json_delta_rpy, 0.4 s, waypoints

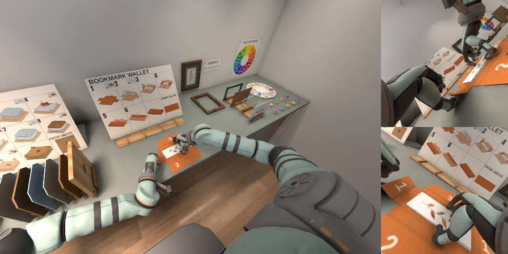R 484 -236 2, -1 29 -96, 100 5 0, 28, tips 13 13 90, 13 69 91, 5 37 54. L 475 -115 28, 63 -29 -72, -65 31 -70, 1, tips 13 -15 104, 16 -27 66, 5 -30 61. Base. Camera 124 -46 580, 57 -41 -72, -53 -85 6

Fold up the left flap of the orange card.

{"right": {"position": {"x": -0.3, "y": 0.0, "z": -3.9}, "rotation": {"roll": 0.0, "pitch": 0.1, "yaw": 0.0}, "grip": 0.16, "thumb": {"thumb_x": -1.1, "thumb_y": 4.3, "thumb_z": -0.1}, "index": {"index_x": 0.3, "index_y": -4.8, "index_z": -0.3}, "middle": {"middle_x": 0.0, "middle_y": 0.0, "middle_z": -0.1}}, "left": {"position": {"x": 1.7, "y": -20.6, "z": 6.3}, "rotation": {"roll": 0.0, "pitch": 0.1, "yaw": 0.0}, "grip": 0.02, "thumb": {"thumb_x": -0.3, "thumb_y": 0.5, "thumb_z": 0.2}, "index": {"index_x": 0.0, "index_y": 0.2, "index_z": 0.2}, "middle": {"middle_x": 0.0, "middle_y": 0.5, "middle_z": 0.2}}, "base": {"forward": 0.0, "left": -0.2, "turn_left": 0.0}}
